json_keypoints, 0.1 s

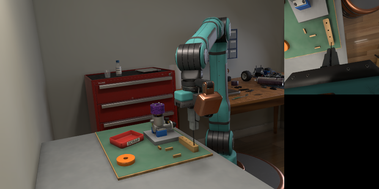R 436 403 100, 0 0 -100, -100 -4 0, 2. Camera 803 1072 372, -28 -94 -20, -95 30 -8
{"arm": {"points": [436.1, 403.0, 220.4, 447.0, 403.6, 100.4, 424.6, 402.6, 100.4]}}

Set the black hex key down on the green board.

{"arm": {"points": [436.1, 402.9, 211.9, 445.9, 403.4, 91.9, 425.8, 402.6, 91.9]}}
